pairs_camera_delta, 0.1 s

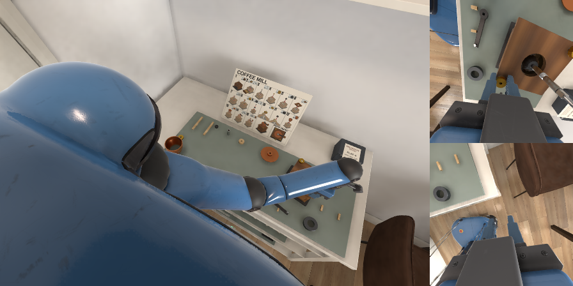R 525 464 545, 16 35 92, 79 51 -33, 28. L 410 203 754, -1 54 84, 51 -72 46, 24. Base. Camera 882, 0 -54 -84

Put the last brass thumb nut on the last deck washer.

R: position x=+1 y=+0 z=+1 rotation rx=+0.0 ry=-0.1 rz=+0.0 | L: position x=+2 y=+0 z=+3 rotation rx=+0.0 ry=+15.2 rz=+23.5 grip=-5 | base forward=+0 left=+0 turn_left=+0.0
